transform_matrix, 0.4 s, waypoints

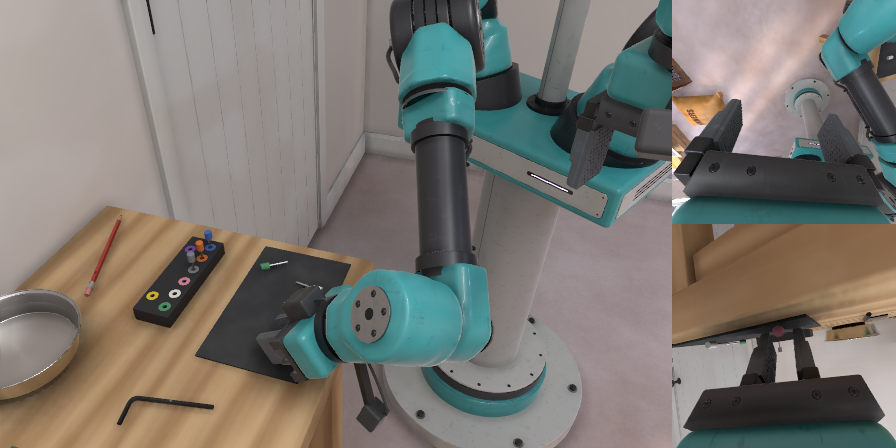R 733 120 28, 19 -75 -63, 97 24 1, 24. L 572 387 293, 0 0 -100, 0 -100 0, 94. Camera 982 490 538, -53 -59 -61, -74 67 0
right matrix: -0.147 0.970 0.194 0.733 0.617 0.244 -0.748 0.120 -0.773 0.010 -0.634 0.028; gripper: 0.024
left matrix: 1.000 0.000 0.000 0.572 0.000 -1.000 0.000 0.387 0.000 0.000 -1.000 0.293; gripper: 0.094

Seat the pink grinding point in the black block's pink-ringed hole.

right matrix: -0.147 0.970 0.194 0.733 0.617 0.244 -0.748 0.120 -0.773 0.010 -0.634 0.025
